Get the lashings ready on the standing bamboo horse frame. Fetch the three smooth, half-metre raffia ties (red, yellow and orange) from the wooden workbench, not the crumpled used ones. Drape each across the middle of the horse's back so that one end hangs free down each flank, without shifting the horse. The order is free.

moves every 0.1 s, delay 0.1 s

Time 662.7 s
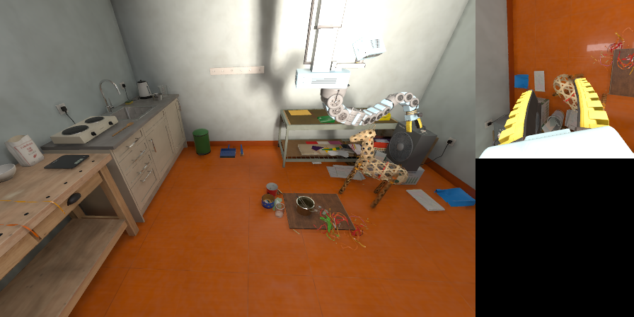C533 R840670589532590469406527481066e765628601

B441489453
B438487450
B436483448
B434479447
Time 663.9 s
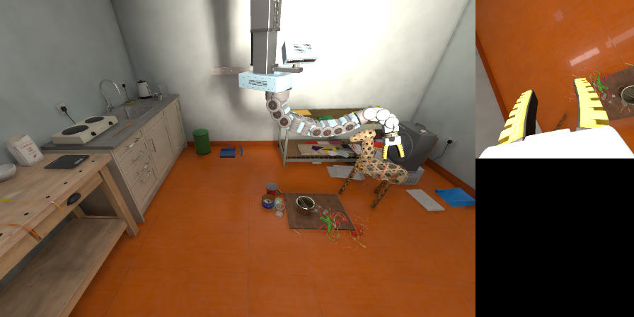C533 R725670494514590458408527528066e665628540

B453462452
B457463455
B462465458
B467467462
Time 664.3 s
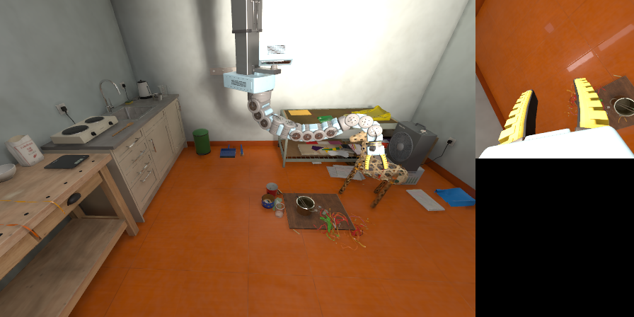C533 R684670470508590456413527540066e631628523

B471469465
B475472469
B479476473
B484479477
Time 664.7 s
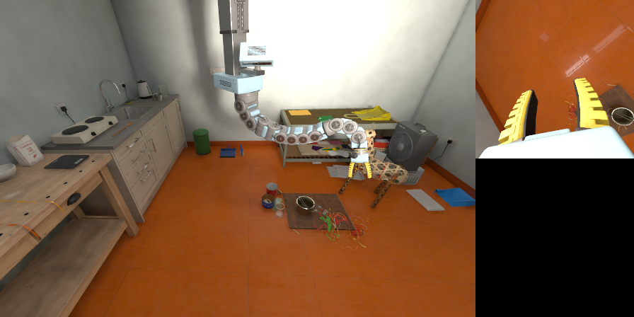C533 R654670455504590456417527549066e607628513

B488483482
B490488487
B494492491
hold
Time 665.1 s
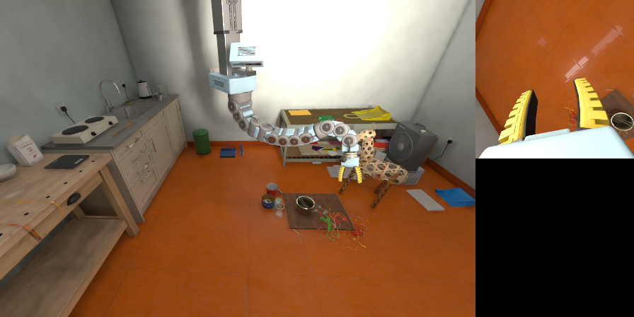C533 R641670448502590456419527552066e596628508

B498498497
B496495494
B493489489
B489485484
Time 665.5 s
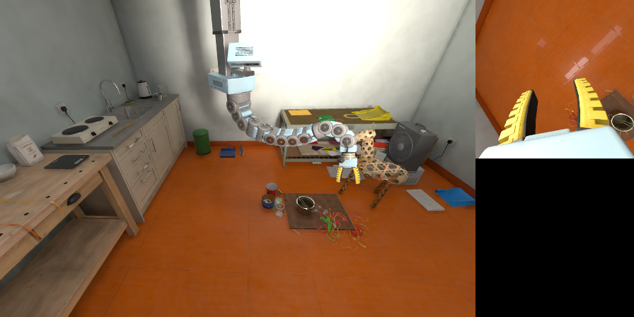C533 R636670445501590455420527554066e591628506

B486480479
B484475474
B482471469
B480466465
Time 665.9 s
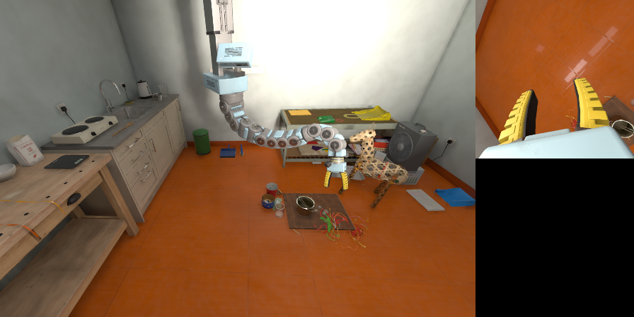C533 R615670436498590455424527559066e578628501

B478461461
B476456458
B476451455
B476447451
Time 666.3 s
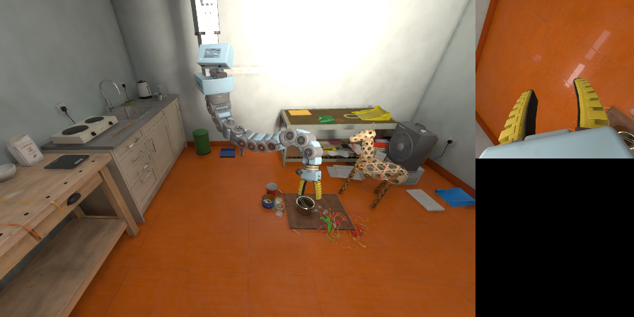C533 R567670419491590456433527569066e536628488

B476443449
B478439447
B480436445
B482433444
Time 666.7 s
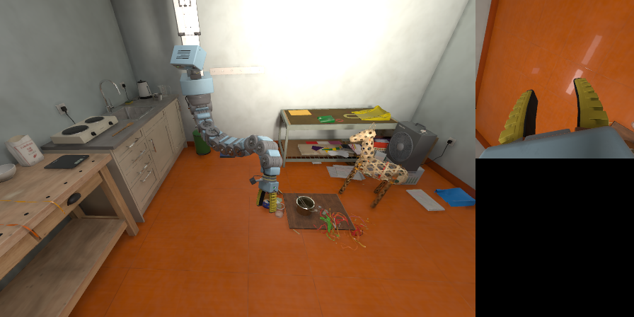C533 R507670404484590458445527579066e488628477

B485431443
B487429443
B490429443
B494430444
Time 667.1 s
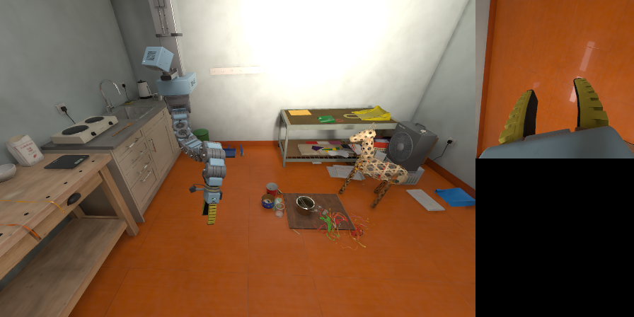C533 R439670394477590462460527588066e433628469

B497432444
B500433446
B503436448
B505439450
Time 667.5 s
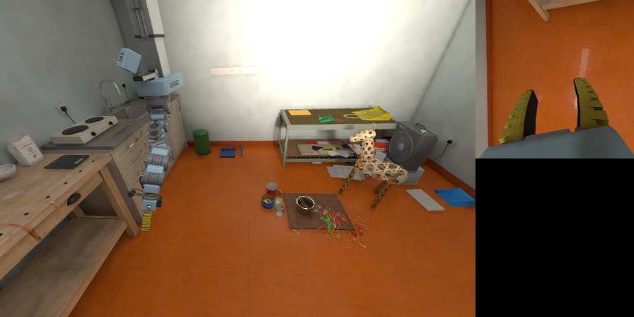C533 R381670390472590466473527592066e393628466

B507443452
B509448456
B509453459
B509458463
